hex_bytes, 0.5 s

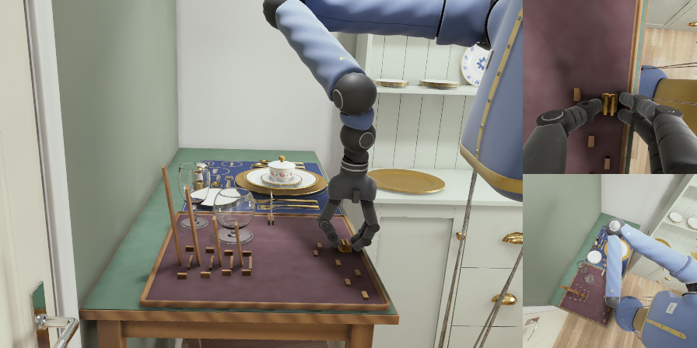R 218 475 1073, 0 99 11, 100 0 3, 27, tips 0 -24 177, 15 25 178, -15 25 178. Base. Camera 510, 1 28 96, 100 -3 0

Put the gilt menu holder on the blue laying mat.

806804809800800800E9980081F8018007A88008007BA800800800800
